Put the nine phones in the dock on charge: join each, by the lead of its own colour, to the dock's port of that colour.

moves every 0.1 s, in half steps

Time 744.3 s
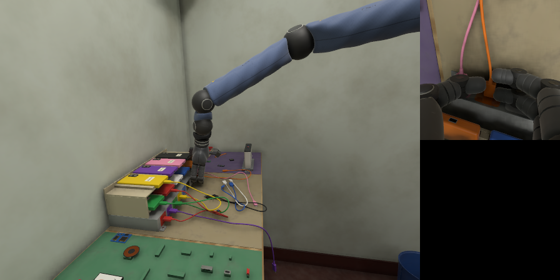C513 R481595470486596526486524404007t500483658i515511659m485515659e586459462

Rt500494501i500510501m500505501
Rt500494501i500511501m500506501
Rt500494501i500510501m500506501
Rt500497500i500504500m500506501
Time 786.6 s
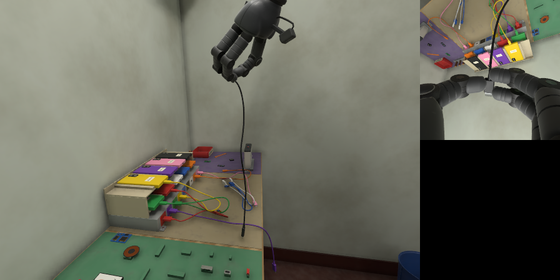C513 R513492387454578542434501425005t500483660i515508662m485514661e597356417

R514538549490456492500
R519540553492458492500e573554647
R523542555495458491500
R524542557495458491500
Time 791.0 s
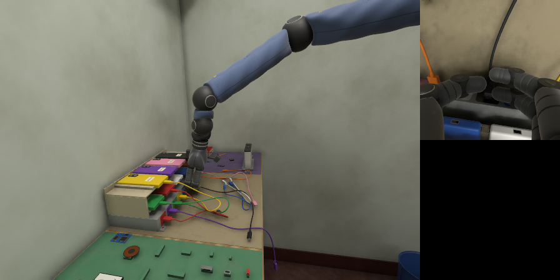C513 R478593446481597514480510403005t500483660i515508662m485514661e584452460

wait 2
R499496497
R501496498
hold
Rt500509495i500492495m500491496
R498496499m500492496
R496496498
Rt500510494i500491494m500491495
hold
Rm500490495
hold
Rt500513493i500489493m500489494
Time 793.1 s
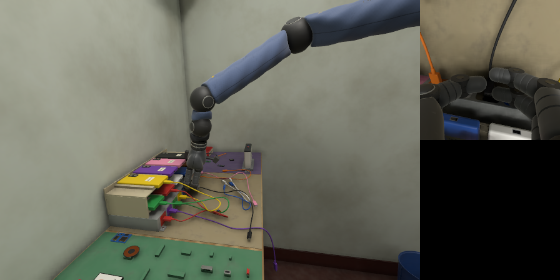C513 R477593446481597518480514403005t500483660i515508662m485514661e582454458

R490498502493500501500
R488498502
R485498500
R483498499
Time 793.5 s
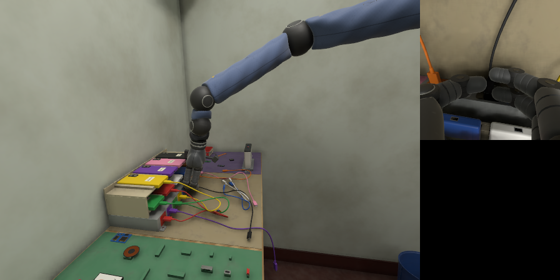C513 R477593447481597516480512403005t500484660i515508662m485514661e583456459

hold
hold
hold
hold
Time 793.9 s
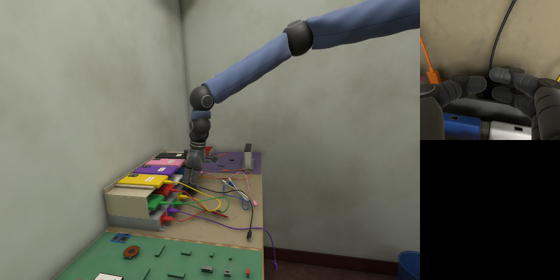C513 R476593447481597516480512403005t500484660i515508662m485514661e583456459

hold
hold
hold
hold
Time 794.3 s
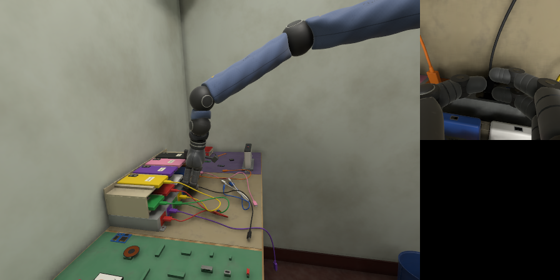C513 R476593447481597516480512403005t500484660i515508662m485514661e583456459

hold
hold
R494498500
R498498499
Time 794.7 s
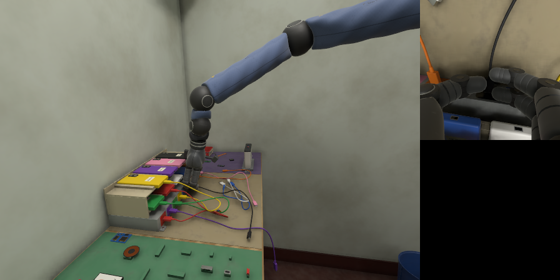C513 R476593447481597516480512403005t500484660i515508662m485514661e583456459

R499498497t500515490i500488491m500487492
Rt500504496i500501495m500497496
Rt500497499i500510498m500505499
Rt500495500i500512498m500506499
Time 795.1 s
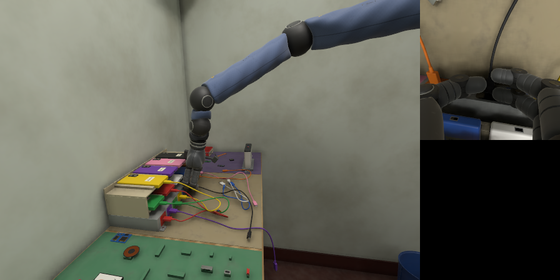C513 R476593447481597516480512403009t500483658i515513659m485515660e584456460

Rt500494501m500506500
Rt500497500i500505500m500506500
Ri500501501m500505501
Rm500504501
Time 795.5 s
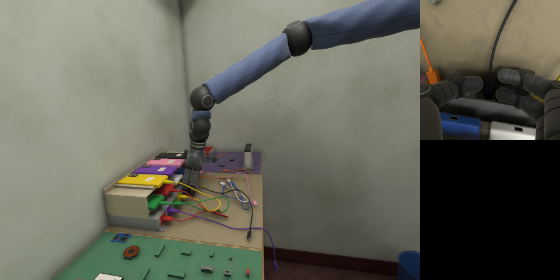C513 R476593447481597516480512403019t500478658i515520660m485520659e584456460

hold
hold
R501500498494498498500t500498500i500503499m500505501
R503504499491494496500m500506501
R504506500489494495500i500502500
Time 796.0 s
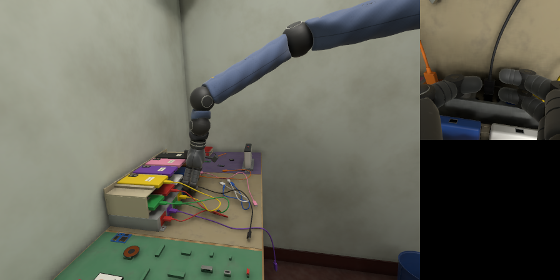C513 R477594447482598510483507402024t500477658i515522660m485525660e585456461

R505504498489494495500m500503501
R504500500m500498500
Rm500497500
hold
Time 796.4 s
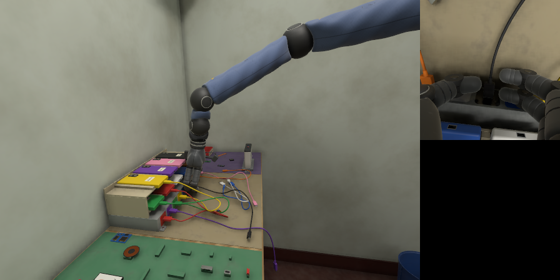C513 R477595447483598506485504401025t500476658i515522660m485524660e585457461

Rt500505500i500495500m500495500
Rt500504500m500495500
Rt500504500i500495500m500495500
Rt500503500i500495500m500495500
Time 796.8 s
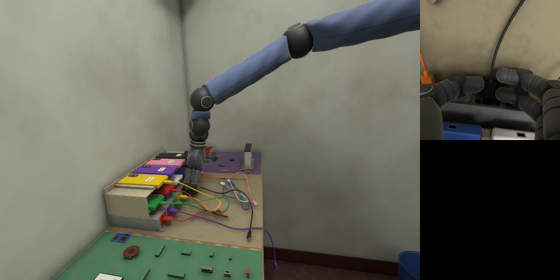C513 R477595447483598506485504401015t500480658i515517660m485519660e585457461

Ri500495500m500495500
Rt500498500i500495500m500495500
Ri500495500m500500499
Ri500495500
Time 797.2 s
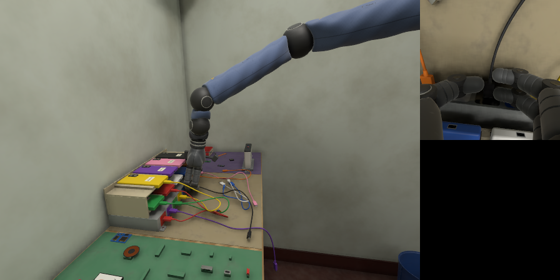C513 R477595447483598506485504401012t500479659i515511660m485516660e585457461

Ri500495500m500501499
Ri500495500
Ri500494499
Rt500505498i500497498m500498499
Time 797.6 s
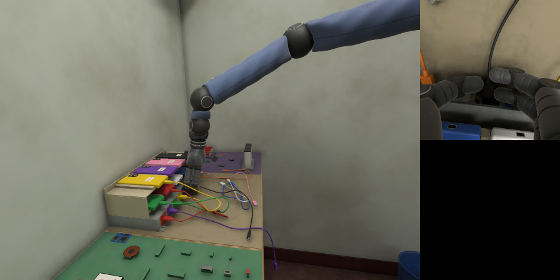C513 R477595447483598506485504401011t500479659i515508661m485517660e585457461

Rt500512495i500492495m500492497
Rt500519490i500487491m500486493
Rt500516492i500488493m500489495
Rt500513493
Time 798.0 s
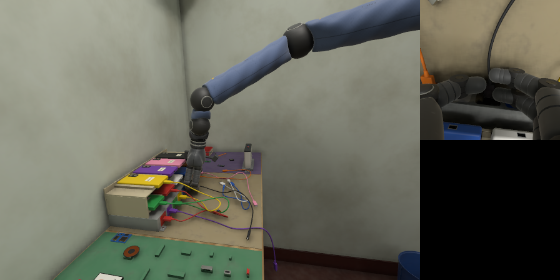C513 R477595447483598506485504401006t500483658i515508660m485515659e585457461

R499496497
R494498500t500513493
R489498500t500514492i500487493m500488495
R485496500t500516491i500486492m500487494
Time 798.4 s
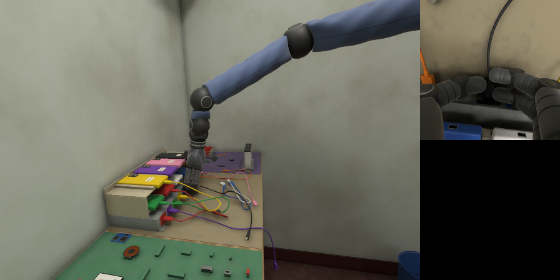C513 R477595447484598506485504401006t500483658i515508660m485515659e585458461

R483496499500500500500t500518490i500484491m500485493
Rt500518489m500485492
Rt500518489i500483490
hold
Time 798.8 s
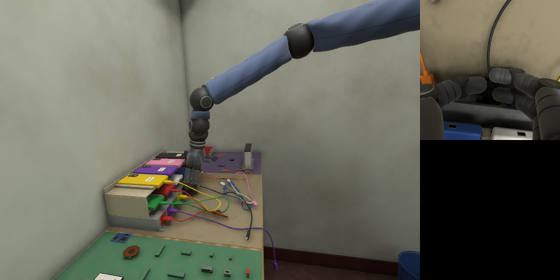C513 R477595447484598506485503401005t500484657i515508660m485515659e585458460

hold
hold
hold
hold
R493496501
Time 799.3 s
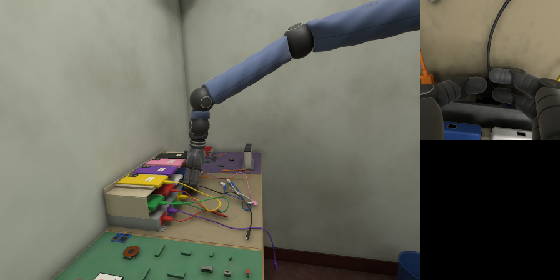C513 R477595447483598506485503401005t500484657i515508660m485515659e585458461

R498496499
R498498499t500512493i500490494m500490495
Rt500502498i500504498m500499498
Rt500494501i500513500m500506500
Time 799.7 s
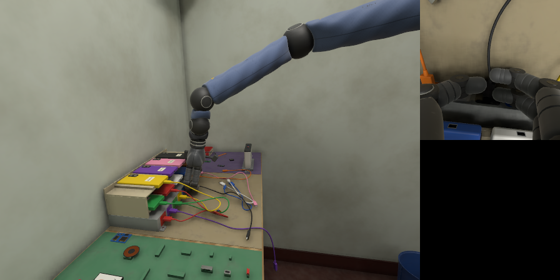C513 R477595447483598506485503401007t500483658i515509660m485515659e585458461

Rt500493502i500513501m500507501
R499496497t500493502i500512501m500507501
Rt500497500i500505500m500505501
Ri500501500m500504501
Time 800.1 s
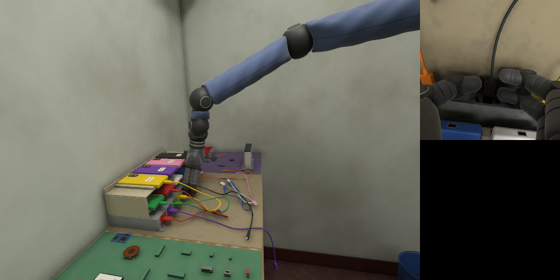C513 R476595447483598506485504401024t500476659i515523660m485522660e585458461

Rt500501500i500499500
Rm500501500
Ri500499500m500498500
hold
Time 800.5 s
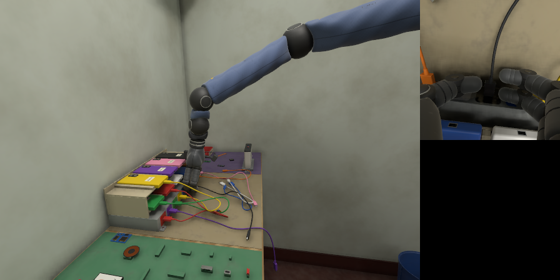C513 R477595447484598506485504401024t500477659i515522660m485524660e585458461

hold
hold
hold
hold
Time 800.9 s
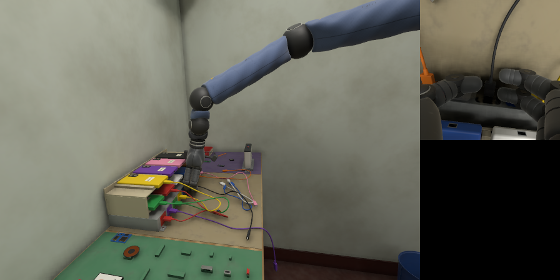C513 R477595447484598506485504401022t500477659i515522660m485522660e585458461

hold
hold
hold
hold
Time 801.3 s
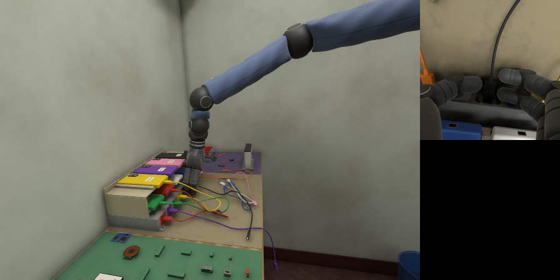C513 R477595447484598506485504401022t500477659i515522660m485522660e585458461

hold
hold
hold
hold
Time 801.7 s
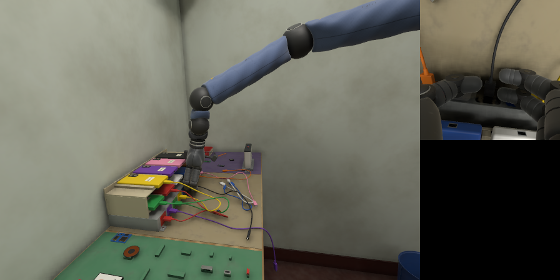C513 R477595447484598506485504401022t500477659i515522660m485522660e585458461

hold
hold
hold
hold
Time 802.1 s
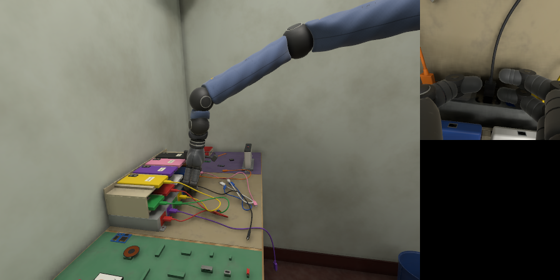C513 R477595447484598506485504401022t500477659i515522660m485522660e585458461

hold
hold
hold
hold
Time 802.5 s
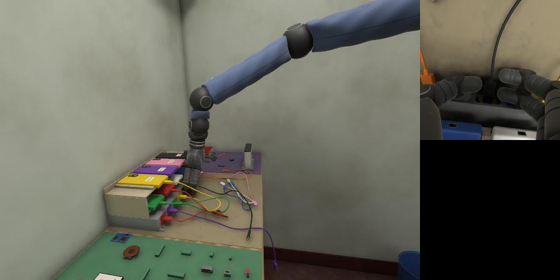C513 R477595447484598506485504401022t500477659i515522660m485522660e585458461

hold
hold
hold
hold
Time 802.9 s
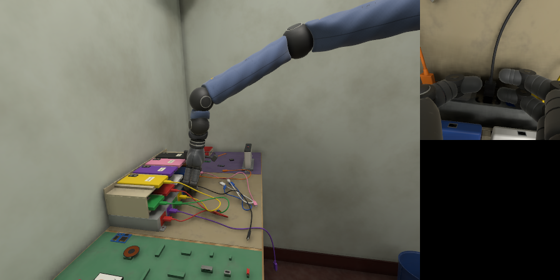C513 R477595447484598506485504401022t500477659i515522660m485522660e585458461

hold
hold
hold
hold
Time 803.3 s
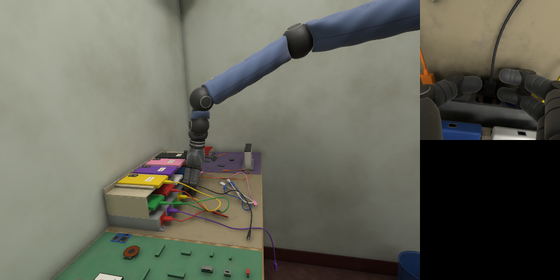C513 R477595447484598506485504401022t500477659i515522660m485522660e585458461

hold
R503494497m500499500
R513478495t500501499i500499500m500498499
R522458494t500506497i500495498m500495498
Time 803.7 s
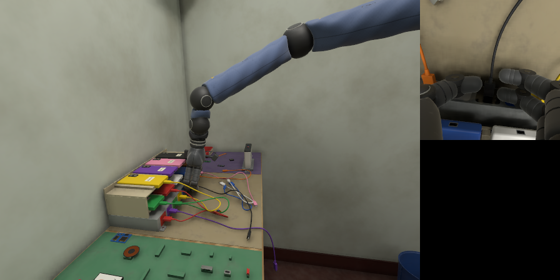C513 R478593447484598506485504401022t500477659i515522660m485521660e586457462

R526432494t500502499i500498499m500498499e518456520
R527412492t500506497i500495498m500495498e522442520
R530398495500504500500t500500501i500500501m500499500
R538396498499512497500t500498502i500501502m500501502
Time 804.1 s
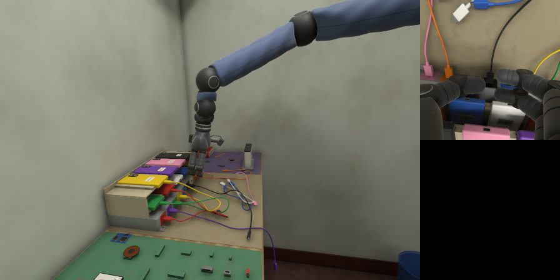C513 R484576446483598507484504401012t500482656i515517658m485517658e593444468

R546410510497534497500i500502502m500503502
R554434522497556497500m500502501e534478527
R555464534497570497500e528492522
R551488539497576497500
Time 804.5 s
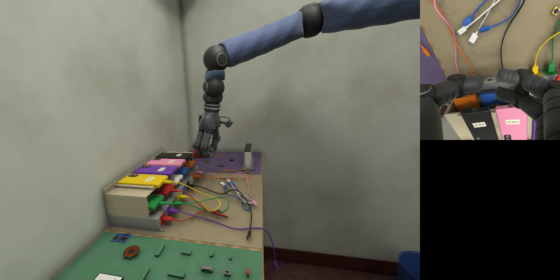C513 R495561451487599510449502414018t500479659i515519660m485519660e602437475

R549520538496572498500
R544540535496566498500
R532564522496546498500
R516576509500524500500e493548497
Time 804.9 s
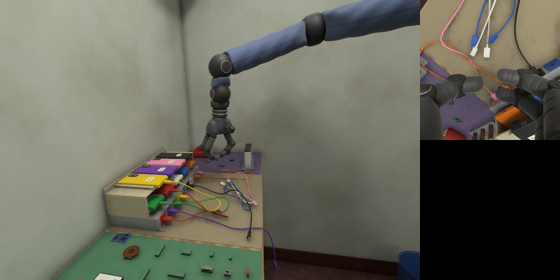C513 R504570458493599511415500447018t500479659i515519660m485519660e607446479

R506574500502510501500
R502558496
R503530497500500500500
R503506499
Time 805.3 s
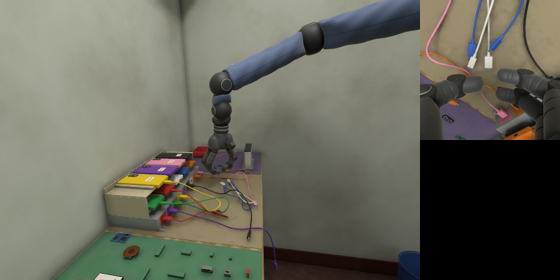C513 R505583459494599512413500451018t500479659i515519660m485519660e605453478

hold
hold
R501522498496496488500t500499500i500501500m500501500
R501546498492494477500
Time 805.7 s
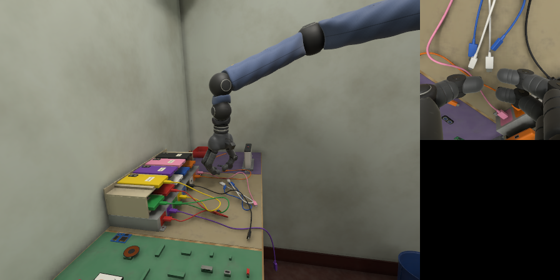C513 R505585459497599511413502450018t500479659i515519660m485520660e603454476

R502552494492496477500
R502544496496496483500
R503534497498498490500
R503524497
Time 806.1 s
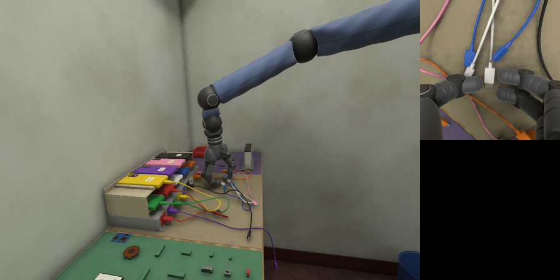C513 R506596458510599506416511447019t500478659i515520660m485520660e594462469

R503510499
hold
hold
hold
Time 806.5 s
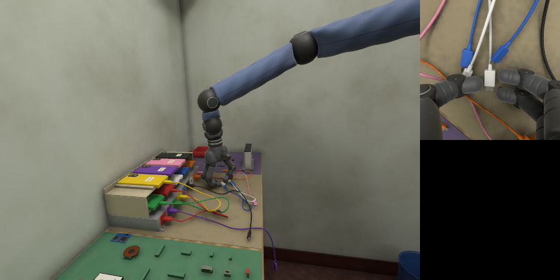C513 R506598459510599506416511447019t500479658i515520660m485520660e593463468

hold
hold
hold
hold
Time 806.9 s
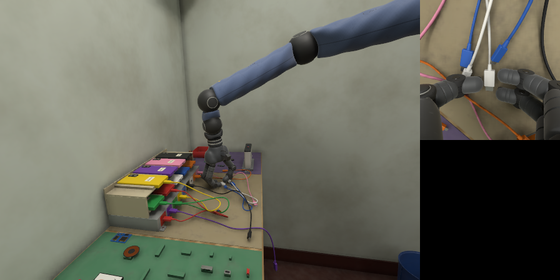C513 R506598459510599506416511447019t500479658i515520660m485520660e593463468

hold
Ri500501500
hold
hold
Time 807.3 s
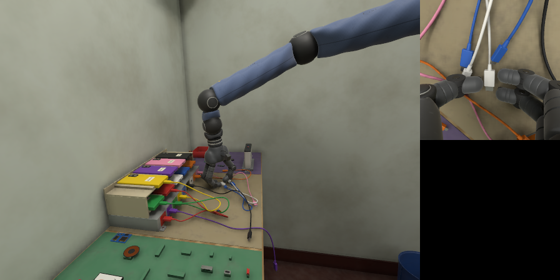C513 R506598459510599506416511447019t500479658i515520660m485520660e593463468

hold
hold
hold
Rt500499501
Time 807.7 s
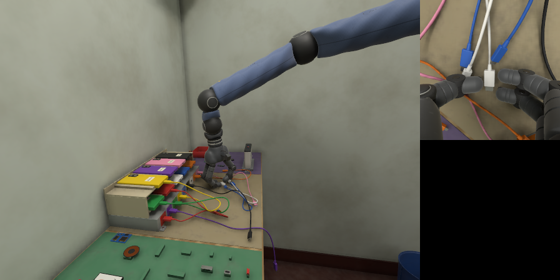C513 R506598458510599506416511447019t500479658i515520660m485520660e593463468

Rm500500501
hold
Rm500501501
hold
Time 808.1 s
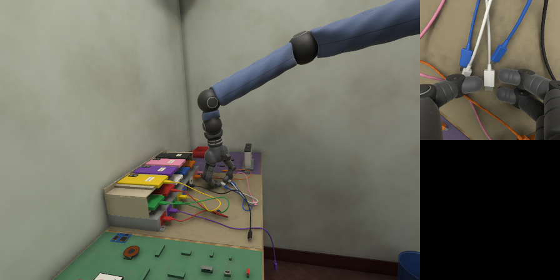C513 R506598458510599506416511447019t500478659i515520660m485520660e593463468

Rt500504500i500496500m500496500
Rt500505500i500495500m500495500
Rt500505500i500495500m500495500
Rt500504500i500495500m500495500
